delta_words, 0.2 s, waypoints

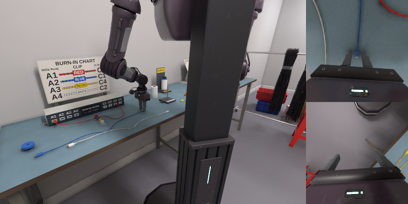R 512 335 1003, 0 100 0, -97 0 23, 110. L -75 429 952, 0 100 0, -66 0 75, 29. Base. Camera 1230, 0 37 93, 100 1 0

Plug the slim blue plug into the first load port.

R right 1 L down 9 away 1 tipaway 0 B500500500
